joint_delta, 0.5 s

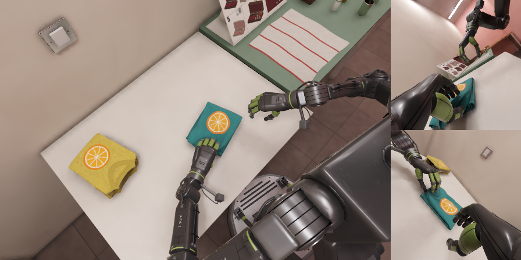R joints 35 38 -61 134 25 -69 35, 359 -18 99, 14 14 -98, 70 69 20, 40, tips 15 20 124, 21 74 125, 4 74 125, -13 75 122, -27 77 110. L joints -7 67 -34 110 -6 25 50, 363 190 39, 37 -56 -74, -42 61 -67, 27, tips 15 -26 124, 21 -68 126, 4 -68 125, -13 -68 122, -28 -70 109. Torso joints 433. Base. Camera 109 400 942, 37 -20 -91, -55 -84 -4

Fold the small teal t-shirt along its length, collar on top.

R500500500500500500500501t500500500i500500500m500500500r500501500l500500500 L429538556499541537467502t500501500i500499500m500498500r500498500l500499500 B500500500
